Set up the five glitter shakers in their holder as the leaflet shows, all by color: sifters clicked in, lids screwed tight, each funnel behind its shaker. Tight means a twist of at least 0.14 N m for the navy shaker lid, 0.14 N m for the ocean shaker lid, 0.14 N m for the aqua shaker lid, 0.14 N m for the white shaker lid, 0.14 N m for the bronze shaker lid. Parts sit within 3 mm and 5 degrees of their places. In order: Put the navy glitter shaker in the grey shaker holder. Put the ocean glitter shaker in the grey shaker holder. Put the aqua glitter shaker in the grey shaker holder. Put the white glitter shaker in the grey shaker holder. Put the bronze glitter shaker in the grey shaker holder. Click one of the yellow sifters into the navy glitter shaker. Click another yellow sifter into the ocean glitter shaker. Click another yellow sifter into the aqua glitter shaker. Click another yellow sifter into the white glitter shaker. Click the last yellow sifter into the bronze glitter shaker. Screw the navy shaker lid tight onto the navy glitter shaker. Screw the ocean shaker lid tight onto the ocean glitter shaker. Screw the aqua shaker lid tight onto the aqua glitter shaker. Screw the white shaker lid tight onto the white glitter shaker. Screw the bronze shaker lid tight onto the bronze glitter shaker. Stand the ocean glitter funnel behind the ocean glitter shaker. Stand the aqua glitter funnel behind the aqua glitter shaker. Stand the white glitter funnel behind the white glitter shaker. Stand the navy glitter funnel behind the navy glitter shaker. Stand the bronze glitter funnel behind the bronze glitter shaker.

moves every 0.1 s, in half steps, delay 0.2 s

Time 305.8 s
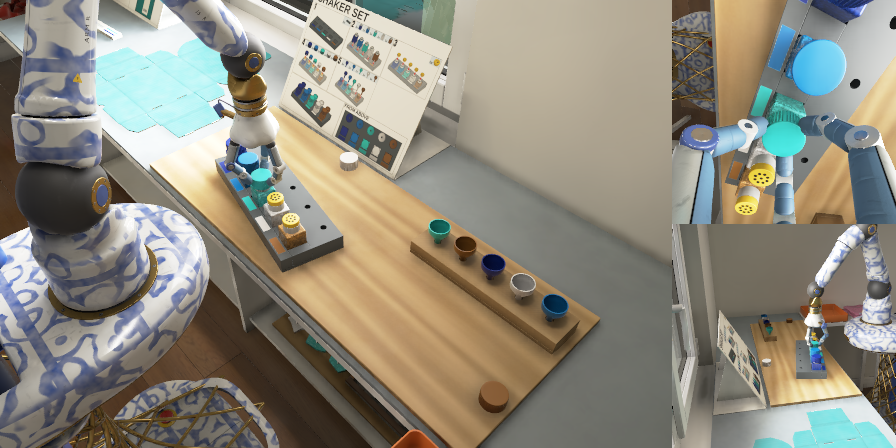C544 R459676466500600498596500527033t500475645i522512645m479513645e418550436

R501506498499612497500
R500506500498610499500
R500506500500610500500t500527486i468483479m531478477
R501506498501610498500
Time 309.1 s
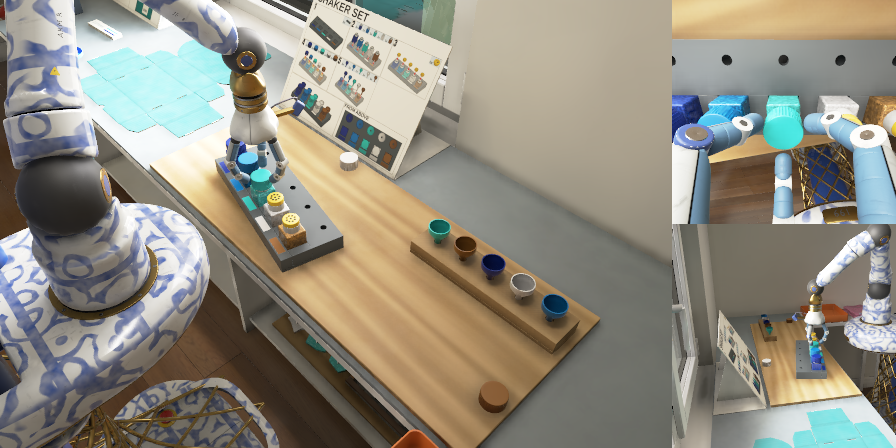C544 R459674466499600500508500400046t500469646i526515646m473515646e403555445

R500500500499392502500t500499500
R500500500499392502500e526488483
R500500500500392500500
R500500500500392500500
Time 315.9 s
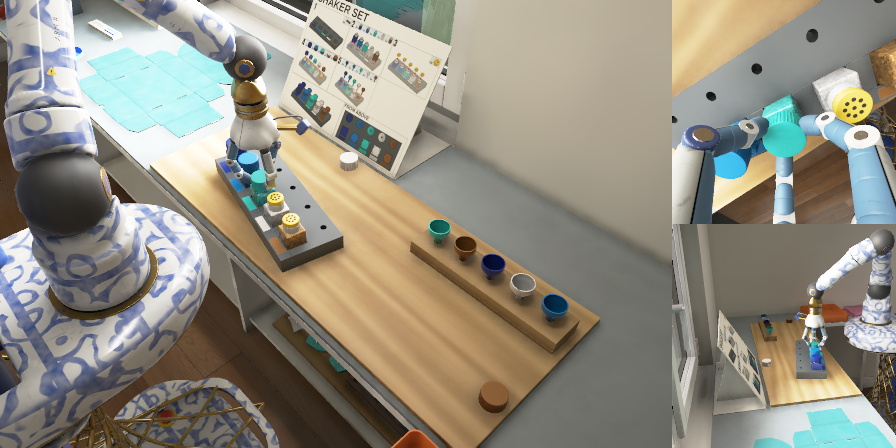C544 R458677467499600500444500417033t500476645i522511645m479513645e397563452

R501502498500538500500
R501502498498524499500i463487477
R501502498498512499500i462489477m530475477
hold
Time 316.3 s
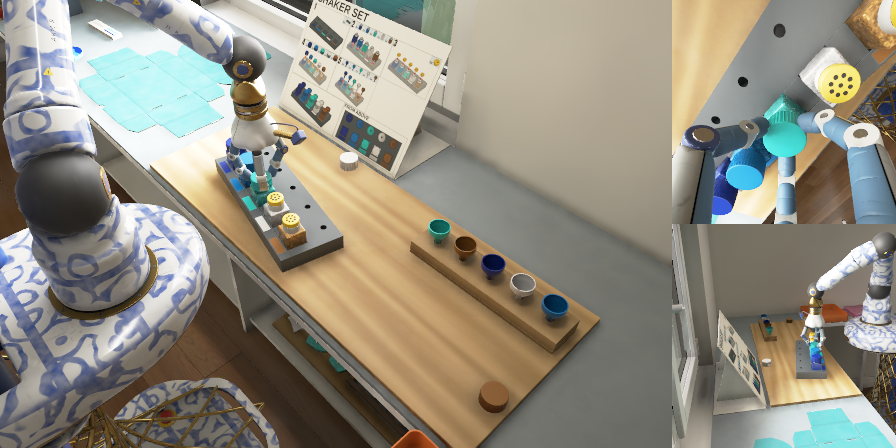C544 R458677467499600501421500439033t500476645i524509645m481516645e394566454

Ri461491477m529473477
hold
Rt500514494i479492491m517486491
Rt500501500i500499500m501500500
R502500496t500499500i501500500m499500500
R502500496t500499500i500501500m499500500
R501488498t500499500i501502500m499500500
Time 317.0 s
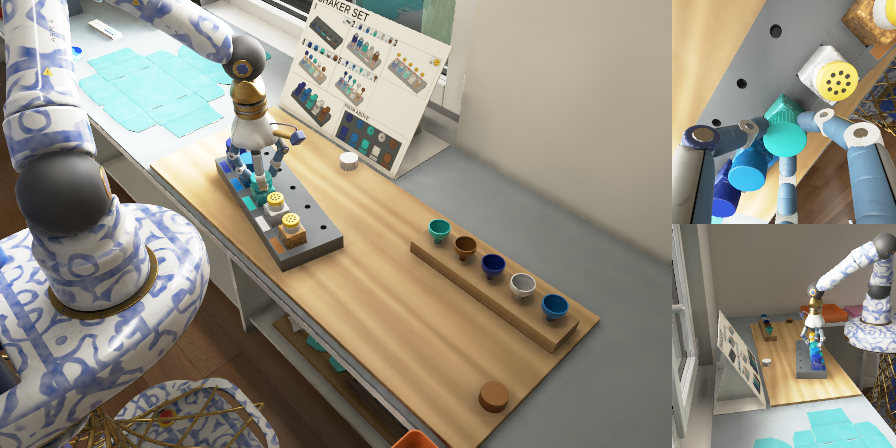C544 R458677467500600500420500440035t500475645i525508645m481517645e394566455

R500468500500500500500t500498500m498500500
R511462511498480499500t500493500i504506500m493501500
R530476527498446499500e523496501
R547494539500418500500i503505501m494500501e545502512
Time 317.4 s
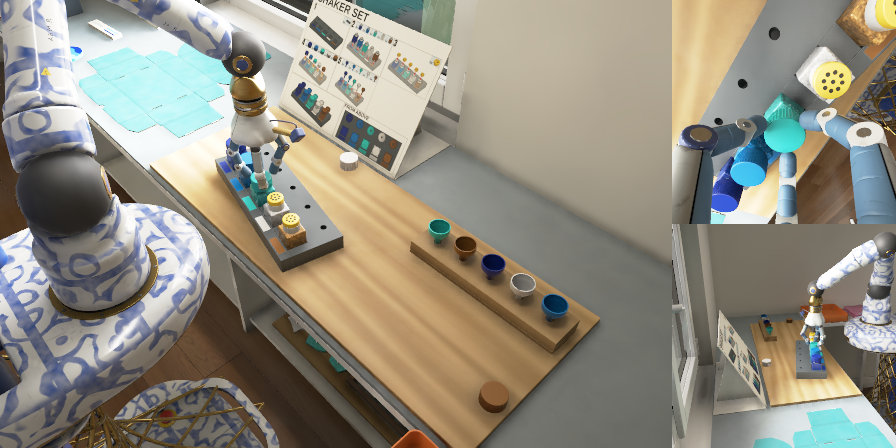C544 R459674467500600500419500441040t500473646i527510646m478518646e393565453

R551506540500406500500t500498501i501503501e557504513
R548512541500402500500e561504510
R548512541501400498500e562506508
R550512542503400499500e560510507
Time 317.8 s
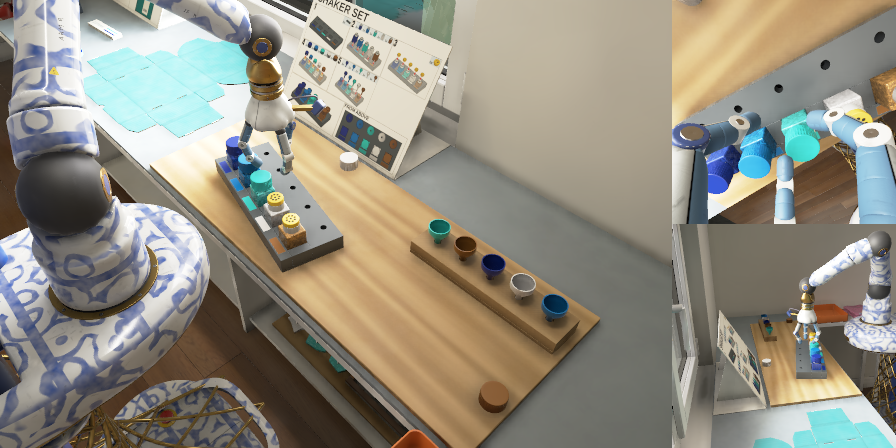C544 R467671474500600499461499408052t500466646i530516646m471518646e401565454

R549512539502400501500e560514507
R549514539500400500500e558516506
R548514541503400499500e558516506
R548512541503400499500
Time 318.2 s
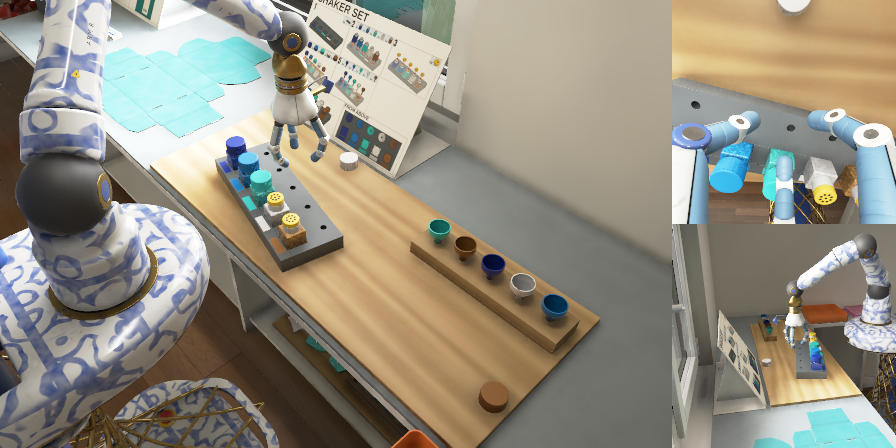C544 R477674482500600499534499406053t500466647i530517647m471518647e414567457

R549512539503400499500
R549514539503400499500
R549514539500400500500
R548514541500402500500
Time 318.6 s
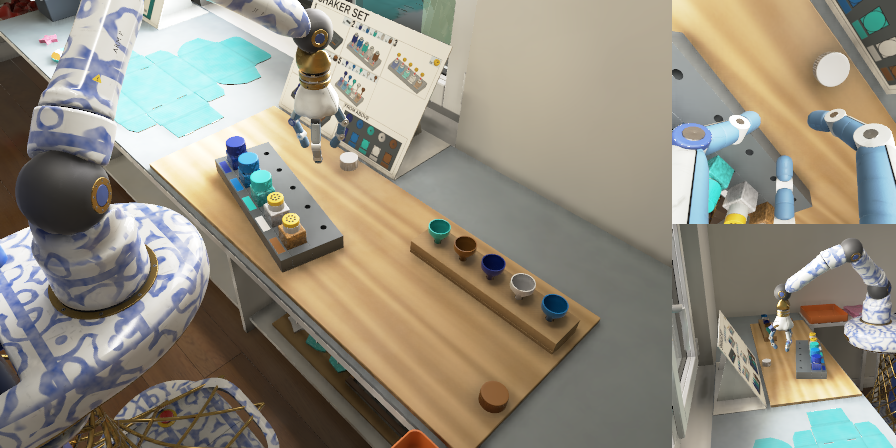C544 R488677491500600499589500455053t500466647i530517647m471518647e427572458

R548514541503402499500
R540522534503418499500
R526536521503450499500
R511534511502476501500
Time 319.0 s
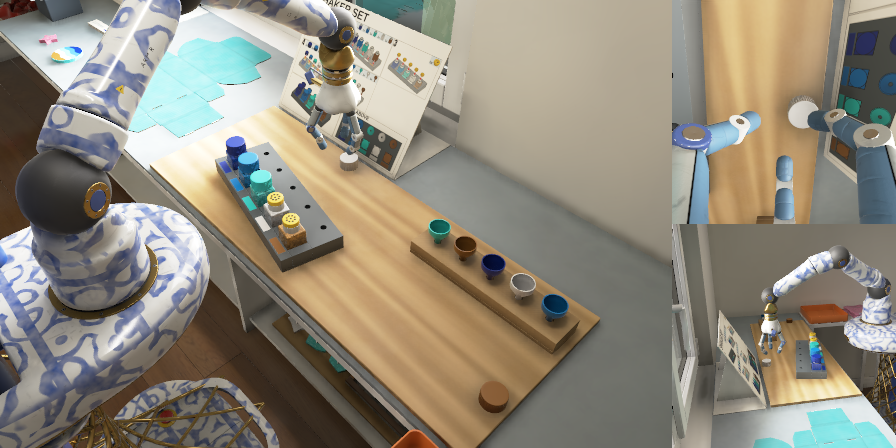C544 R499680500500600499596500527053t500466647i530517647m470518647e440580458

R503516503
hold
hold
R501514498501500498500e493508508
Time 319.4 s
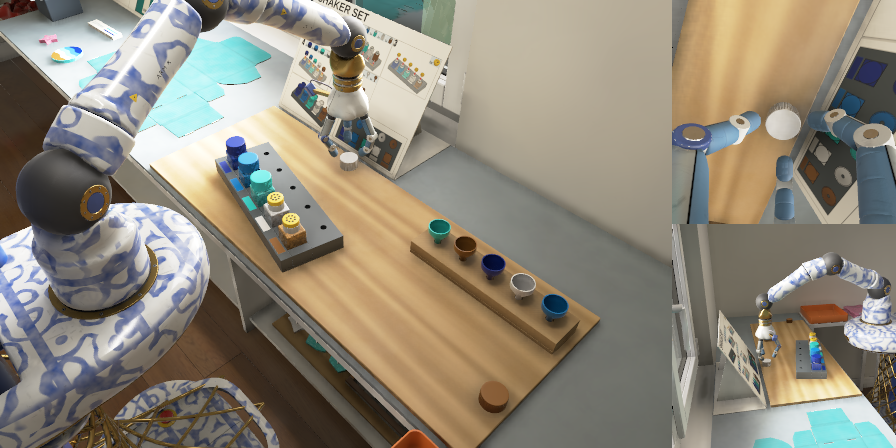C544 R502686503499600500587501550053t500466647i530517647m471518647e445586459

R501528498e496516509
R499534497
R501528498
R500516500
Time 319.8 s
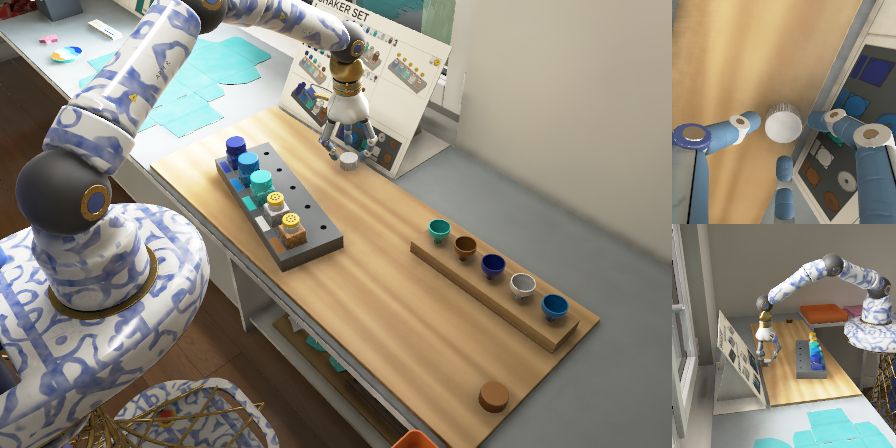C544 R502689503500600500587500550053t500466647i530517647m471518647e445587460

hold
hold
hold
Rt500506500i495498500m505497500
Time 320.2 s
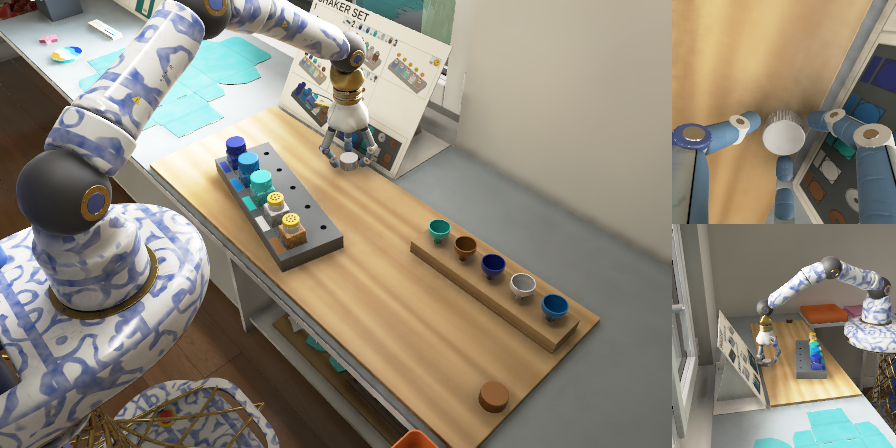C544 R502693503500600500587500550053t500466647i530517647m471518647e445589460

Rt500511500i490495500m510494500
Rt500508498i490495497m509494497
Rt500502500i499499500m501499500
Rt500507498i493496497m508495497
Rt500519493i479488490m522488490
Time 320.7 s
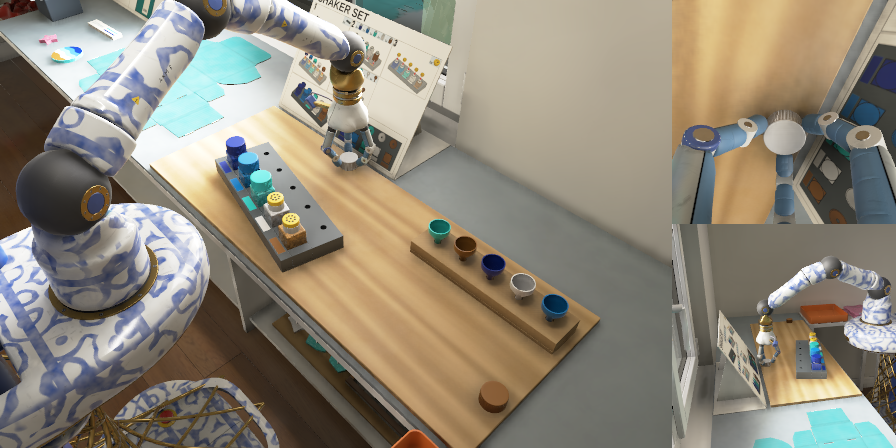C544 R502693503500600500587500550038t500474647i523514647m477514647e445589460

Rt500529485i466481478m534481478
Rt500530483i464479475m536479474
R496490494500494500500t500528484m535479475
R491470485500484500500i465480476
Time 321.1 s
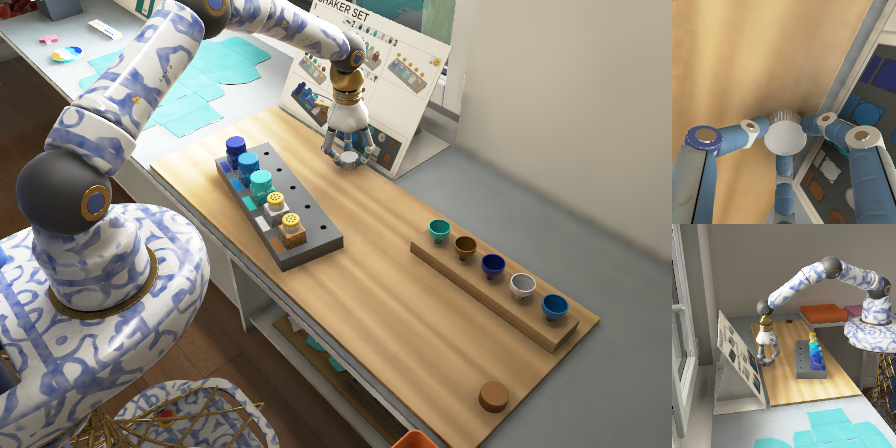C544 R502693503500600500587500550034t500476646i522513646m478513646e445589460

R481458473498460499500
R473460461498428499500i464480475
R466466451498406499500
R465470447498398499500t500525486m538482474
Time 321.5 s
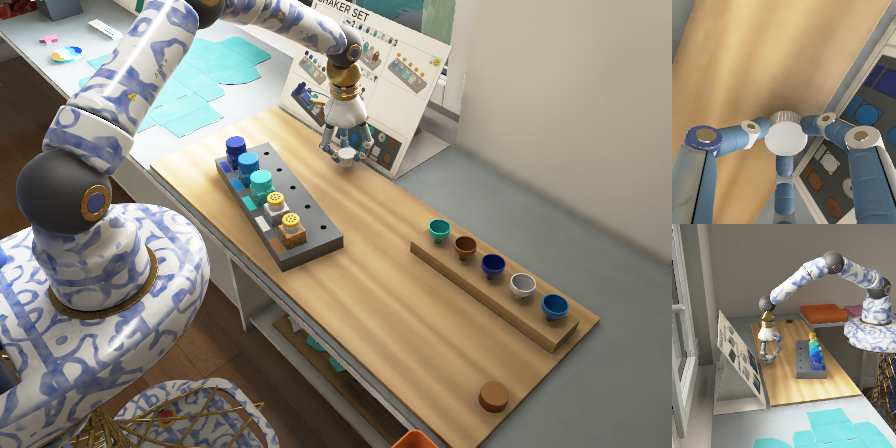C544 R500688499501600500578499562033t500477645i522513646m478513646e444583458

R464474446497396501500t500524487i462483475m539485475
R464474446497396501500t500520489i461483475m541489475
R464474446497396501500t500519490i462483475m540491476
R464474446497396501500t500518491i463483476m539492477e495452448
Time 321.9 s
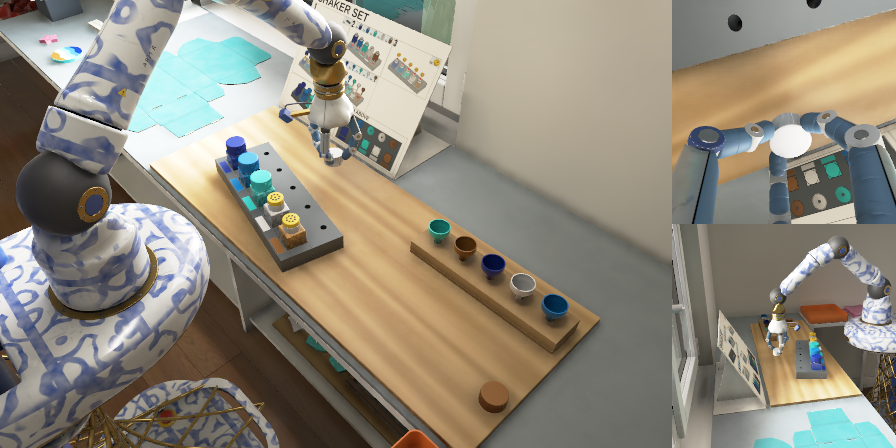C544 R493682489501600501517499599031t500482643i524512646m476507645e443568448

R464474446498396499500t500517492i463484477m539493478e493456449
R464474446498396499500t500515492i463484477
R464474446497396501500t500514493i463485478m537493479
R465474447497398501500t500512494i463486479m535493481
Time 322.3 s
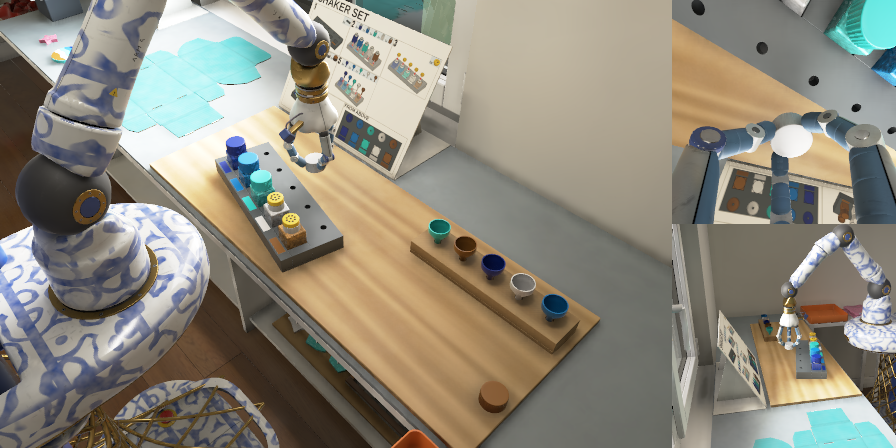C544 R485676477501600501442500582031t500483643i526512647m477509646e442557436

R463474448498398499500i463488479
R463474448498396499500t500510495i463489480m534492482
R464476446497396501500m533492482
R464478444497398501500t500509496i462490480
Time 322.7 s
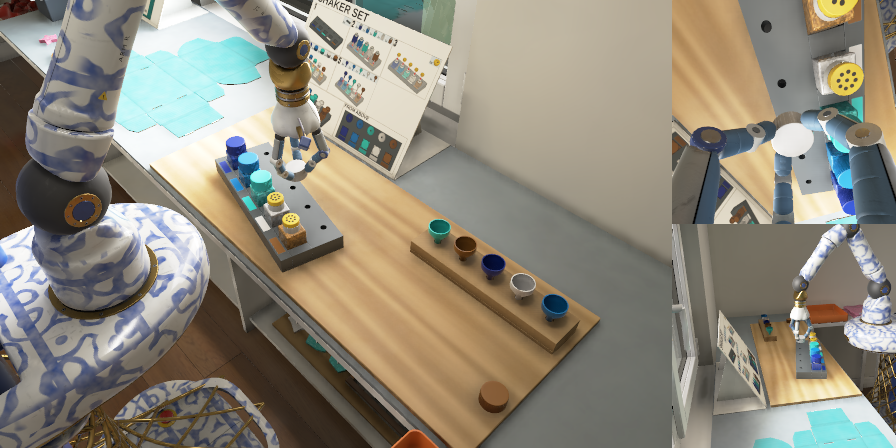C544 R477671466501600501402501518031t500483643i527511647m478512646e440549423

R468488450498416499500
R473506461497446501500t500508497i462491480m534493482
R482514475499472502500t500507497
Ri462492480m533494482
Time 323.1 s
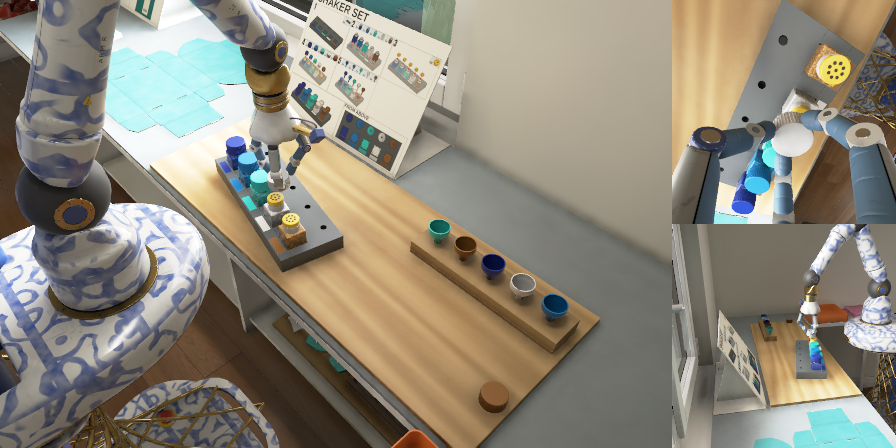C544 R469666454501600500414501448031t500483644i527511647m478512646e435543411

Rt500506497i463493481m532495483
Rt500504498m532495484
Ri463494482m531495485
R501502503497498501500
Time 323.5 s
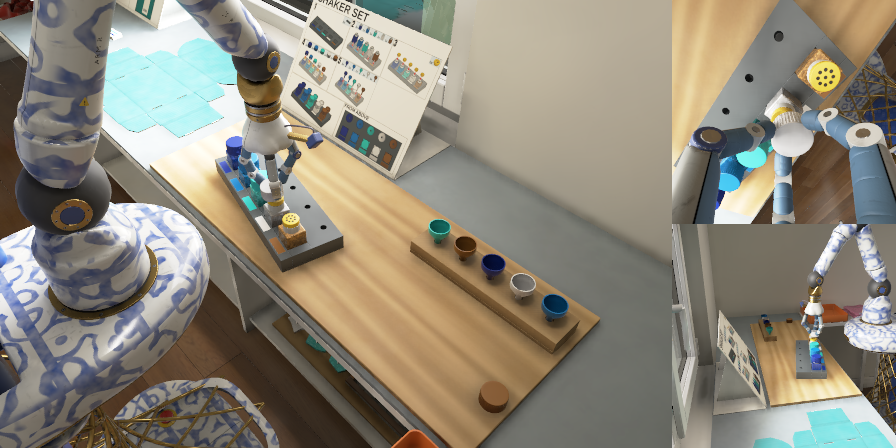C544 R467668451500600500421500438032t500483644i527512647m478512646e435543410

R502508505495494502500i463494481m532495484
R503512508494490504500t501504499
R503510510493490506500e515512521
R503512510494492504500t501503499e514512519
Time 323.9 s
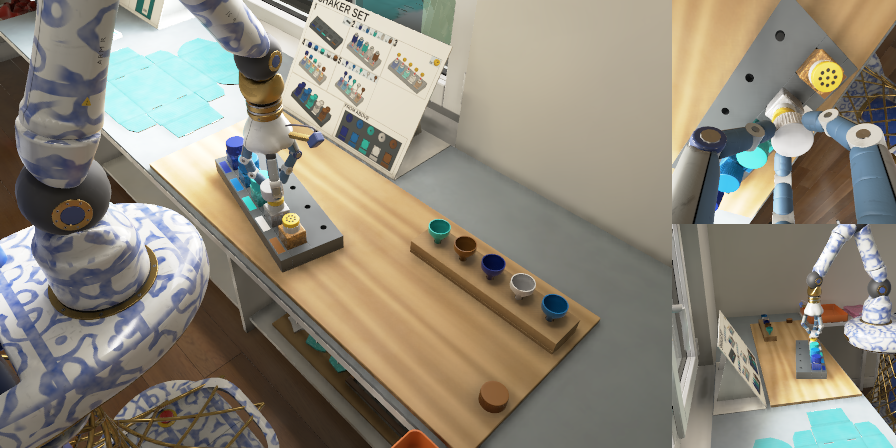C544 R467669452500600498423499437032t500483644i527512647m478512646e436544411

R500516504t501503499i464494482m531495485e517512511
R500520500t501502499i465494483m530495486
R501518498t501502499i466495484m529496486
R500516500t501501499i467495485m528496487
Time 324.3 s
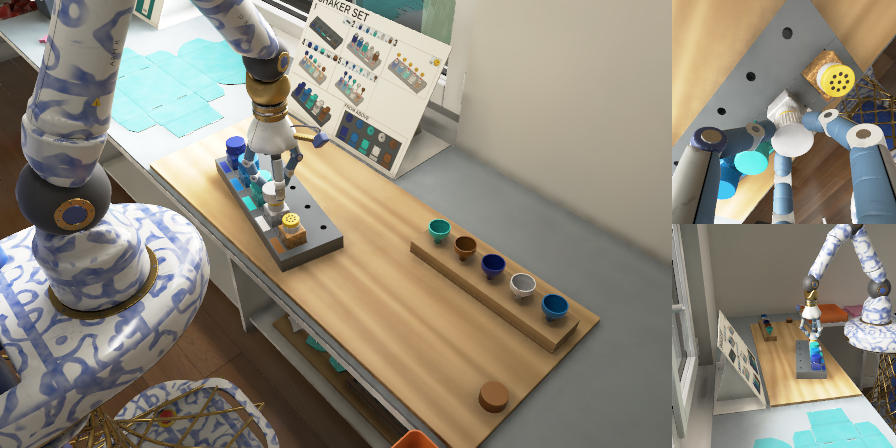C544 R467672453497600494427494432032t500482644i527513647m478512646e440546415

R500512500t501501499i468495485
R501506498502516501500t501501499
R502506496502542501500t501503499i466493483m530495485
R503506497500570500500t501506498i462491480m535492481
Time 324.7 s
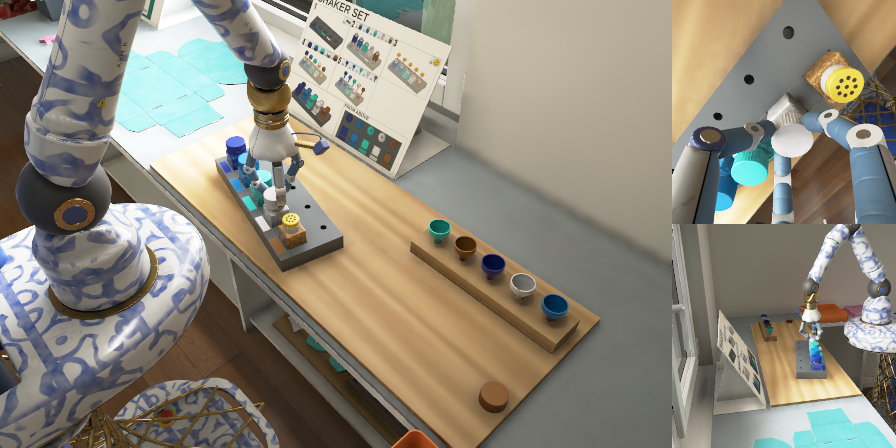C544 R468675453497600494426494433033t500482644i526513647m477511646e442548416

R504504495500592500500t501508497i460490477m538490478
R505504493500606500500t501507497m537492479
R503504493500610500500t501506497i460491478m536493480
R501504492501610498500t501505498i461492479m535493481
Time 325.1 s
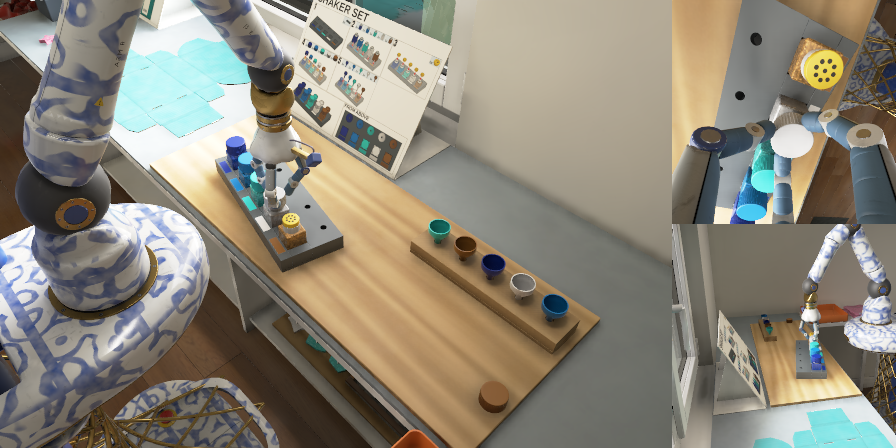C544 R468675452495600497404494473032t500482644i526512646m477511646e441547417

R501504492501610498500t501504498i461493479m535494481
R499504493500610500500t501504499
R499504493500610500500t501504499
R498504495501612498500t501504499
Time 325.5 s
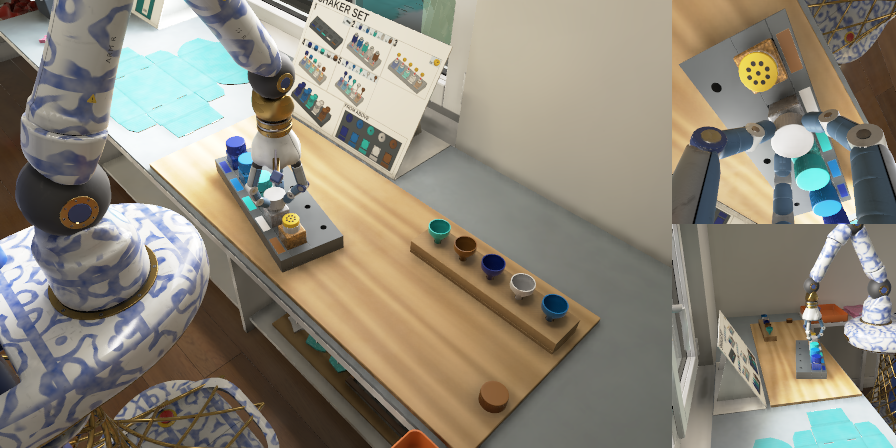C544 R468675451495600501414495551032t500483644i526512646m477512646e438546418

R495504496501612498500t501503499i461493480m534493482
R494504498502610501500t501503499i462493481m533494483
R494504498502610501500t501502499i463494482m532494484
R494504500500610500500t501502499i464494483m531494485
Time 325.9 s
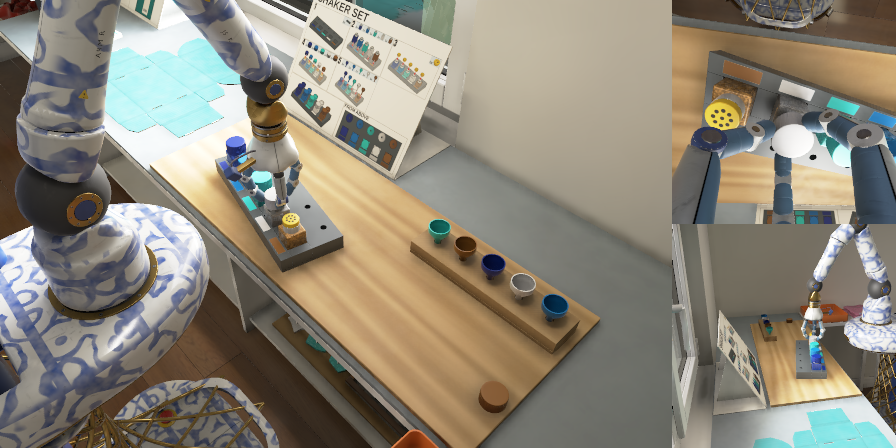C544 R467676450498600505479495598032t500482645i526513646m477512646e433545419

R493504501500610500500t501502499i465494483m531495485
R495506502500610500500t501502499
R495506502500612500500t501503499i464494482m532494484e464506535
R494504504500612500500t501503499i463494481
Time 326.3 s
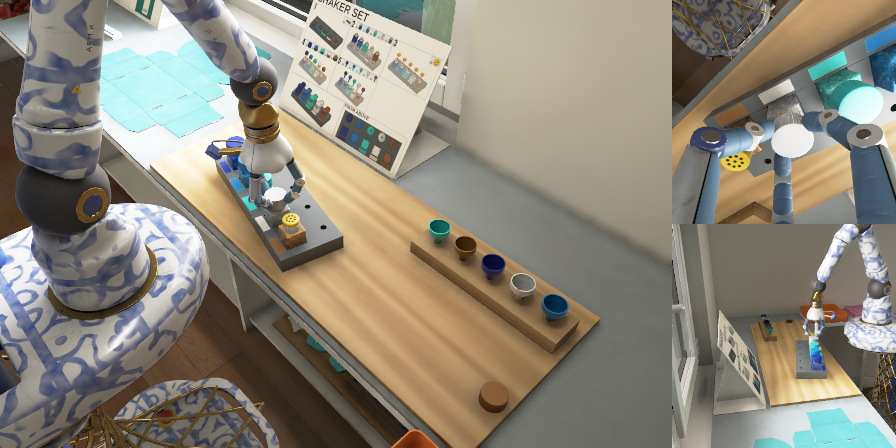C544 R466676450502600505556495583032t500482645i526512646m477511646e428545422

R495504507500610500500t501504498i462493480m533494482
R498506506500610500500t501503498
R498506506500610500500t501503499
R500504506500610500500t501504498i460493478m535493481
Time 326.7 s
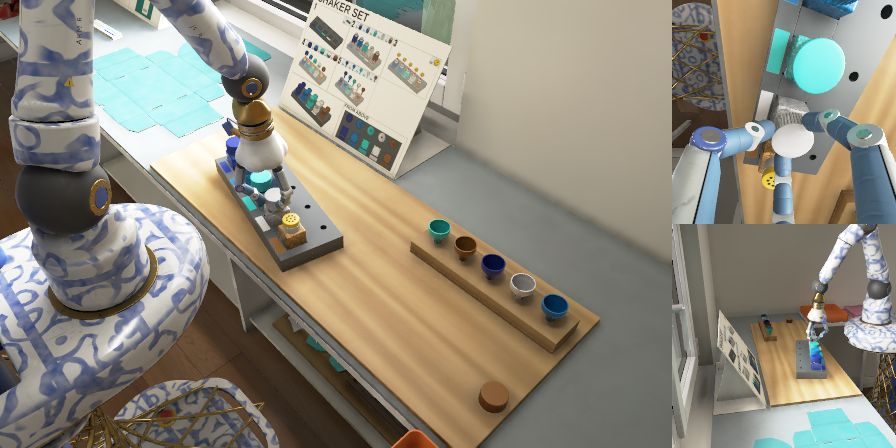C544 R465676451505600502599495516032t500482644i526512646m477511646e420546429

R501504507500612500500t501508497i457490475m540489475
R501506507500612500500t501508497m538491477
R502506505500610500500t501507497i457491474e466534551
R505506504500610500500t501506498i457491475m538492478
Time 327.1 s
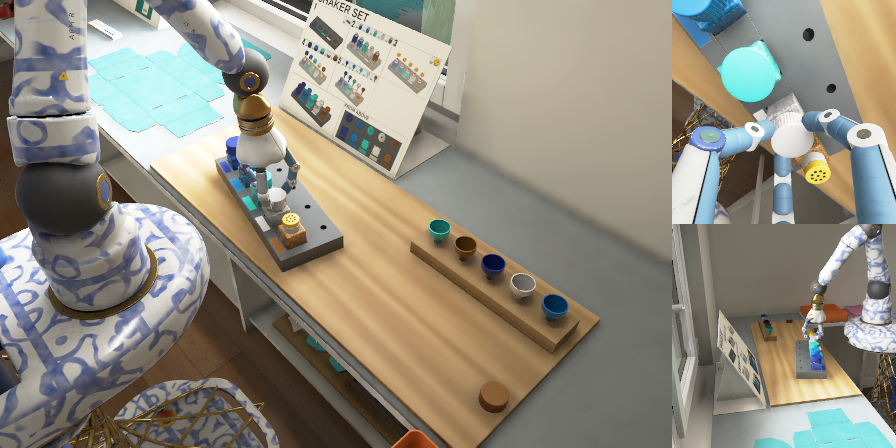C544 R465676452505600498579494439032t500482644i526512646m478511645e413550437

R506506502500610500500t501505498i457492475
R506506502502610501500t501505499i458492476m537492479
R506506500502610501500t501505498
R507506499500610500500t501504499i459492477
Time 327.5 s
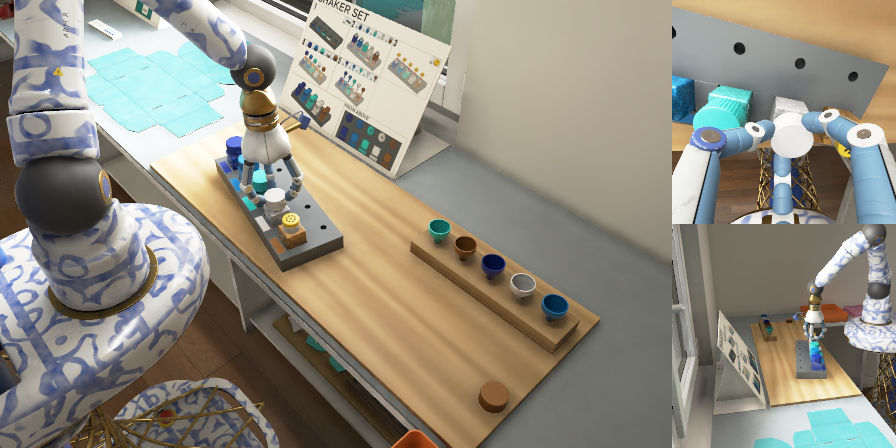C544 R466676453502600494511494401032t500482644i526512646m478511645e407557447

R507506499500610500500t501504498i460493478m535493481
R506506496502612501500t501504498i461493479e487548542
R506506496502612501500t501504499i461493480m534494483
R504506495502600501500t501504499
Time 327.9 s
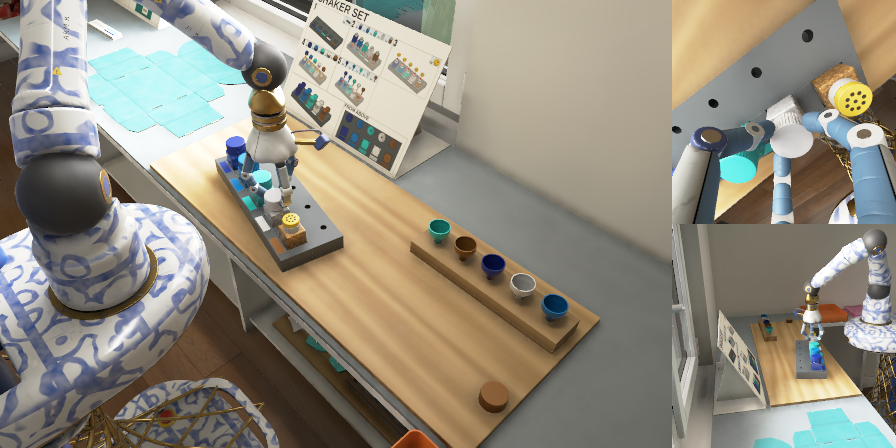C544 R467676453498600495435494424032t500482645i526512646m477511645e404564454

R504506495502584501500t501505498i460493479m535494481
R501506498500558500500t501504498i461493479m535494482e496522516
R500506500500528500500t501503499i462493481m534494483
Rt501503499m533494483
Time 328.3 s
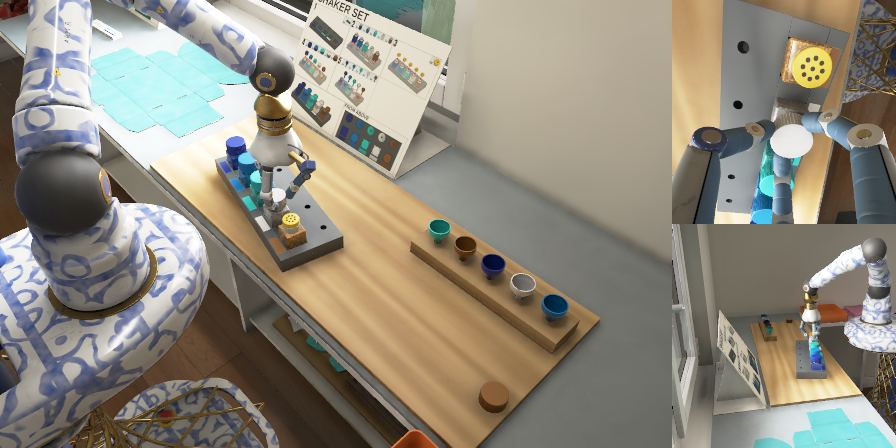C544 R468676452495600499401495486032t500482645i526513646m477511645e402571460

Rt501503499
Rt501504498
R499504502500498500500t501502499i480494492m517494493
R501502503499494502500t500500501i499500500m501500500
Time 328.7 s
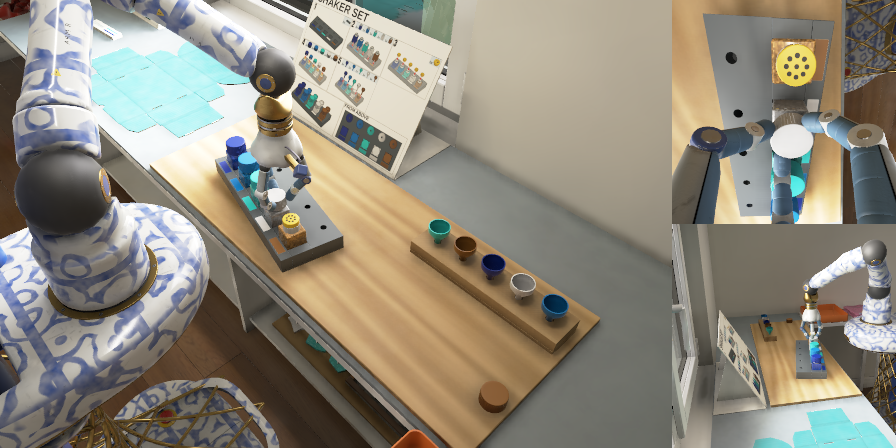C544 R468676452495600499400495498032t500482645i526513646m477511645e402572461

R501500503t500499500i501500500m500501500
R501498503500498500500t500498500i501501500m499502500
R499496502500484500500t500497500i500501500m499502500
R498492504500458500500t500497500i501501500m498502500
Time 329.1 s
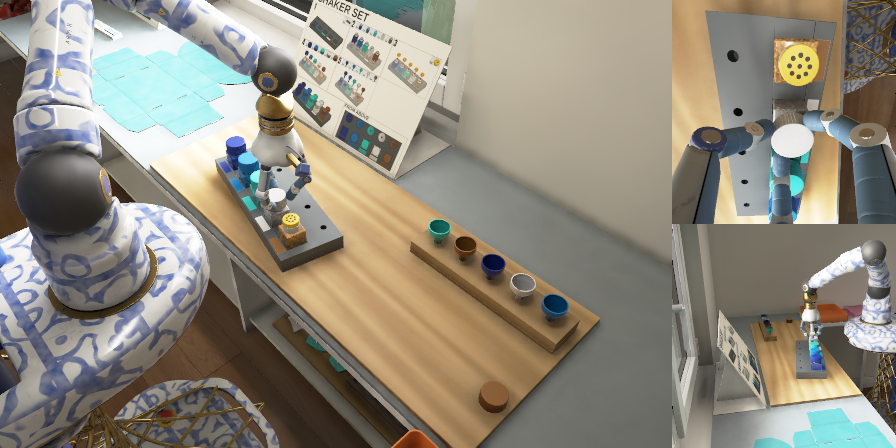C544 R468676452494600498400494496036t500481645i529513646m475511646e402572461

R496488505500430500500t500491501i503504500m496504500
R493488506500408500500t500491501i504505500m496504501
R494492504500396500500t500492501i502503500m498503501e501468472
R492496503500390500500i499500500e503470471
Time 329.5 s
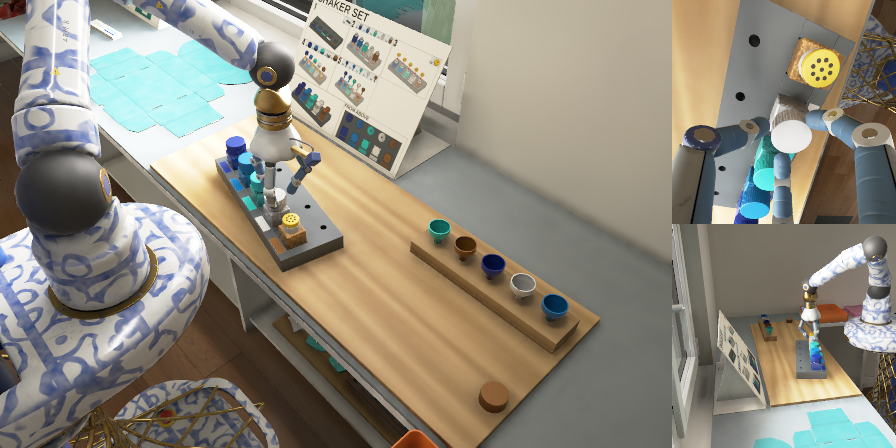C544 R468674453495600496409494459045t500474646i530516647m472514646e402569458

R493498501500390500500t500498500i497499500m501500500
R491498501500390500500i496498500m501500500
R492500499500392500500t500499500
R493500497500392500500
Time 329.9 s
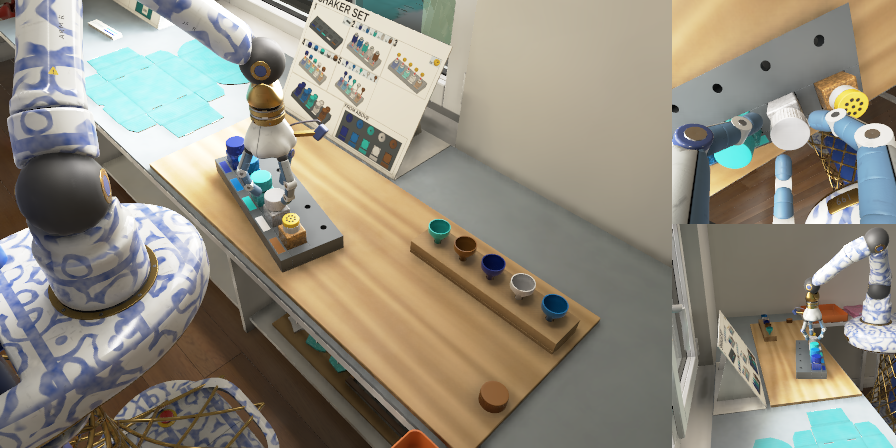C544 R466673454499600494468494405050t500468646i530517647m471516647e403562452

R493498495500390500500
R494498493500390500500
R495500491498392499500
R499500493498392499500
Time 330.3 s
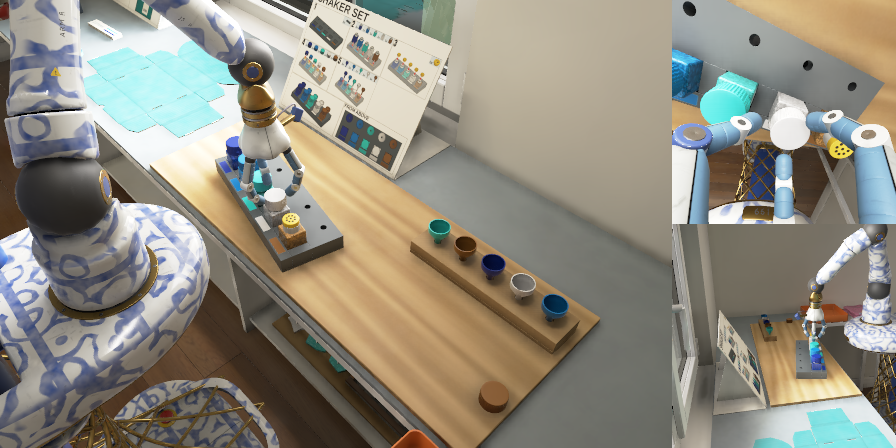C544 R465673453503600495548494412049t500468646i528516647m472516647e407553443

R499498491499390502500e531478461
R499498491499390502500
R501500492500392500500
R505500493500392500500
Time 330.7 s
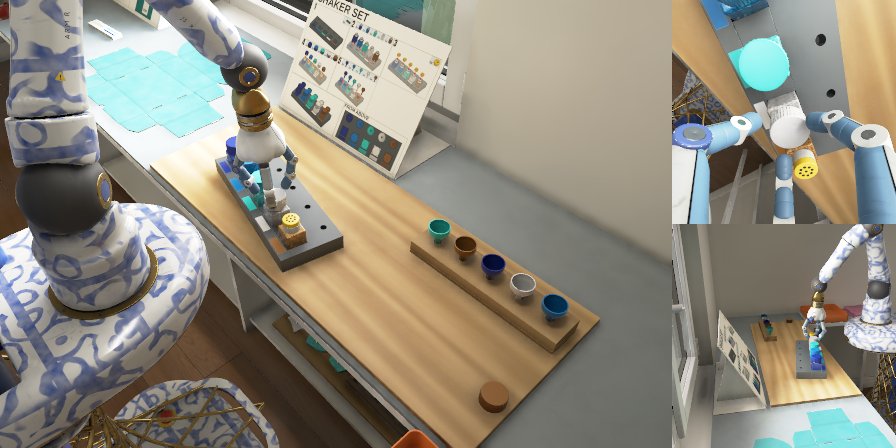C544 R465673451506600499597494475048t500468646i528516647m472516647e413548433

R507500492499390502500
R507500494499390502500
R506498496500392500500
R508498497500392500500
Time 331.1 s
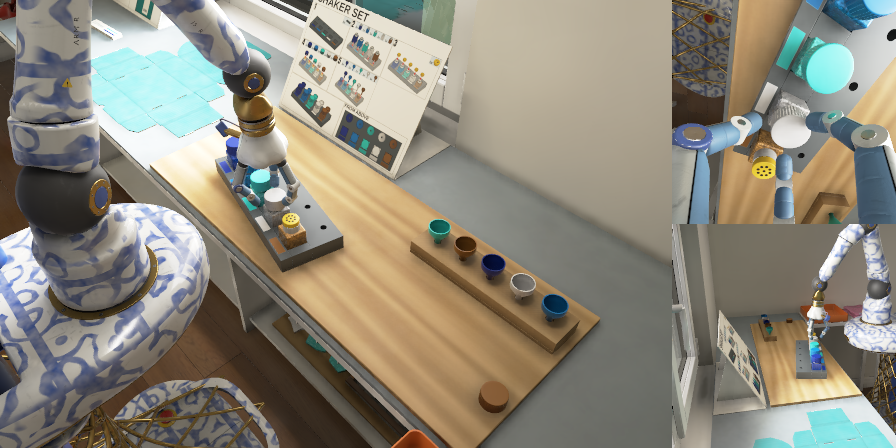C544 R465673450504600503584495554048t500468646i528516647m472516647e421544425

R509500499500390500500
R508500501500390500500e523504492
R507500503498390499500e521504496
R507500503498390499500e524504495
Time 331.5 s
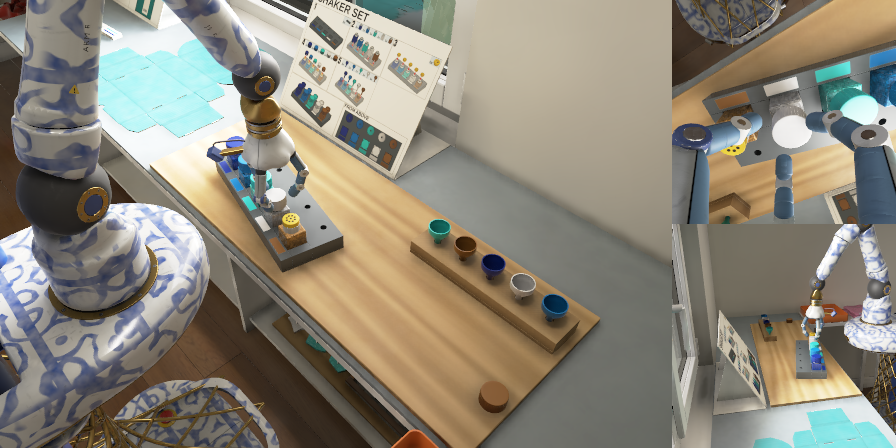C544 R467673450500600506519495598048t500468646i528516647m472516647e428544420

R507502505499392502500
R504502506499392502500
R503504508500390500500
R501508509500390500500
